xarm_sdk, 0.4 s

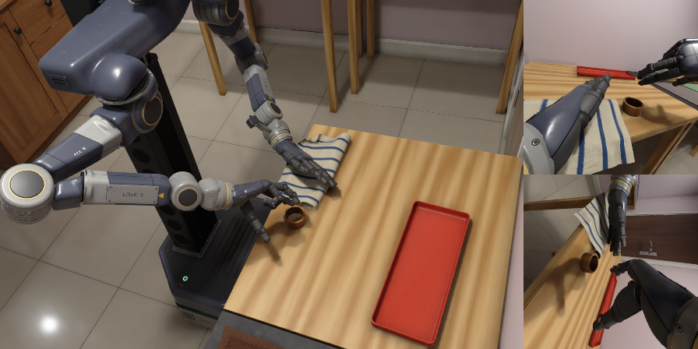R 405 -244 91, 73 -13 -67, 18 98 0, 96, tips 15 -12 123, 23 105 125, 6 106 126, -10 40 66, -21 39 60. L 379 -100 16, 16 -81 -57, -95 3 -30, 29, tips 55 -104 74, 27 -144 97, 5 -153 102, -18 -145 97, -39 -123 84. Base. Camera 781 -857 1027, -37 57 -73, 91 38 -16
right.set_servo_cartesian([405.3, -244.0, 90.7, -180.0, 47.8, 169.6])
right.set_gripper_position(850)
right.move_thumb(14.7, -12.1, 123.0)
right.move_index(23.4, 105.0, 124.5)
right.move_middle(6.1, 106.4, 125.6)
right.move_ring(-9.9, 40.0, 66.3)
right.move_little(-21.1, 38.8, 59.5)
left.set_servo_cartesian([378.8, -100.2, 15.9, -152.1, -49.9, -113.6])
left.set_gripper_position(260)
left.move_thumb(55.0, -104.1, 74.2)
left.move_index(26.8, -143.9, 96.9)
left.move_middle(4.7, -153.1, 101.7)
left.move_ring(-17.9, -145.0, 97.4)
left.move_little(-39.4, -123.4, 84.4)
base.move(0.0, 0.0, 0.0)

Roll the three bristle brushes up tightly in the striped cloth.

right.set_servo_cartesian([405.3, -244.0, 90.7, -179.9, 47.8, 169.6])
right.move_thumb(14.7, -12.4, 123.5)
right.move_index(23.5, 105.9, 124.5)
right.move_middle(6.1, 106.6, 125.6)
right.move_ring(-9.9, 39.9, 66.1)
right.move_little(-20.9, 38.8, 59.6)
left.set_servo_cartesian([409.1, -102.3, 12.4, -152.2, -50.0, -113.4])
left.move_thumb(55.3, -104.1, 73.9)
left.move_index(26.8, -143.9, 97.0)
left.move_middle(4.8, -153.3, 102.4)
left.move_ring(-17.8, -144.4, 97.1)
left.move_little(-40.4, -122.5, 85.8)
base.move(0.2, -0.1, 0.0)
